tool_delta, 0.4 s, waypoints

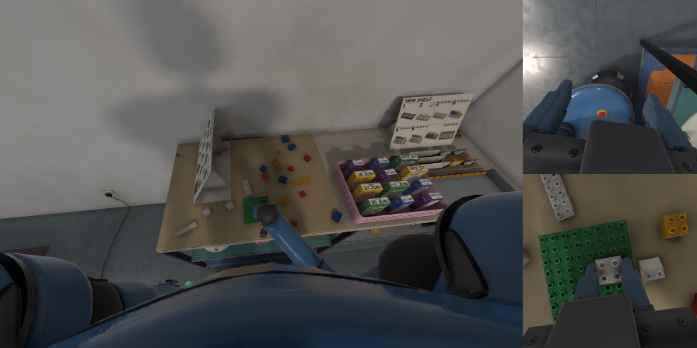R 9 768 311, -5 88 47, 99 0 10, 30. L -460 1080 -31, 0 100 0, 6 0 100, 94. Base. Camera 1681, 0 84 55, 100 0 0

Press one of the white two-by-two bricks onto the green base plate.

R497501500500500500489 L500500500 B500500500
